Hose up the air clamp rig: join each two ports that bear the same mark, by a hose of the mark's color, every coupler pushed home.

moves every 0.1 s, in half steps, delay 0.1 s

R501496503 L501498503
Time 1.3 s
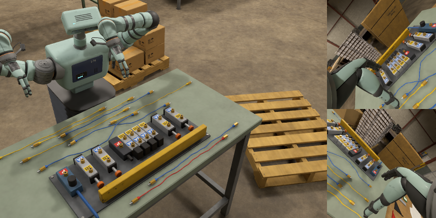C539 R362683509500600500564500423080t513490603i518589604m503590605e291679552 L454689554500600500436500577081t513510603i518411604m503410605e487658628

B503504501
B511513502
L507498504 B521524504
B528534507
B533540508
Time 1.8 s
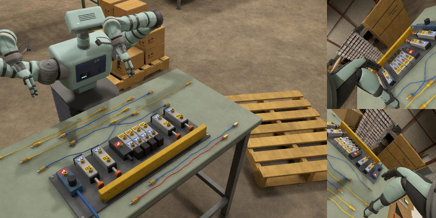C539 R372683509501600500565500424080t513490603i518589604m503590605e299679551 L463688554501600500435500576081t513510603i518411604m503410605e495658629

B533540508
B529535507
B523527505
B513515503
hold
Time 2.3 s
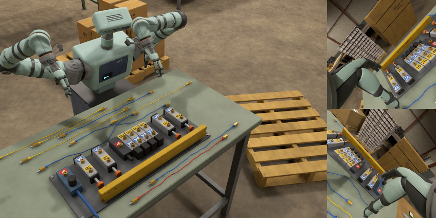C539 R403683509500600500567500425080t513490603i518589604m503590605e327679550 L492689557499600500433500574081t513510603i518411604m503410605e520658632

hold
hold
hold
R510498502
hold
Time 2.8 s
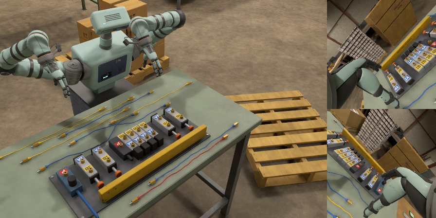C539 R401683509500600500567500426080t513490603i518589604m503590605e328679550 L491689557500600500433500574081t513510603i518411604m503410605e522658632

hold
hold
hold
hold
E504506
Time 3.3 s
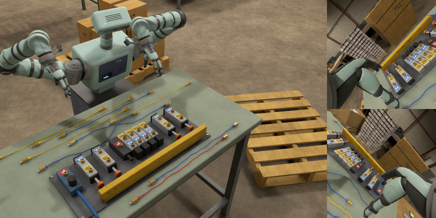C539 R401683509500600500567500426080t513490603i518589604m503590605e328679550 L491689557500600500433500574081t513510603i518411604m503410605e522658633

E515523
E527540
E529544
hold
hold
